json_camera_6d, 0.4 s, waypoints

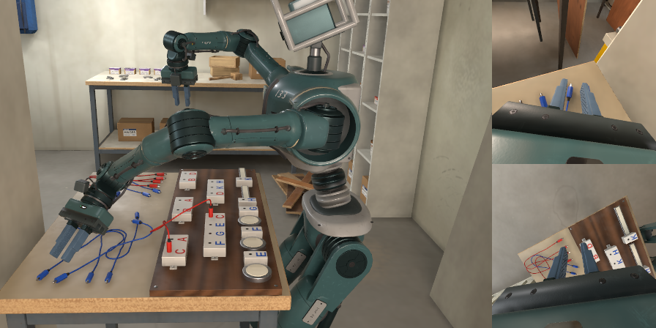R -216 -211 1553, 3 84 55, 98 9 -18, 26. L -402 196 998, -40 79 -46, -87 -18 45, 26. Base. Camera 1432, 3 -95 -31
{"right": {"position": [-0.216, -0.211, 1.553], "rotation": [0.197, -0.543, 0.816, 0.980, 0.085, -0.180], "gripper": 0.026}, "left": {"position": [-0.402, 0.196, 0.998], "rotation": [-0.278, -0.580, -0.766, -0.873, -0.181, 0.454], "gripper": 0.026}, "base": [0.000, 0.000, 0.000]}

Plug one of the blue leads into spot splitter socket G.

{"right": {"position": [-0.216, -0.212, 1.553], "rotation": [0.197, -0.543, 0.816, 0.980, 0.085, -0.180], "gripper": 0.026}, "left": {"position": [-0.402, 0.239, 1.009], "rotation": [-0.280, -0.580, -0.765, -0.872, -0.181, 0.455], "gripper": 0.026}, "base": [0.000, 0.000, 0.000]}
